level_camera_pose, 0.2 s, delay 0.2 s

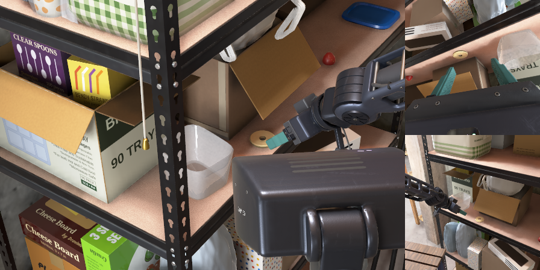R 146 810 1080, -46 73 51, -75 -1 -66, 77. Camera 920, -2 60 80, 100 3 0
R537702520454573551425499434077

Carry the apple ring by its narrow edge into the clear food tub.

R538708528449567553428500431077
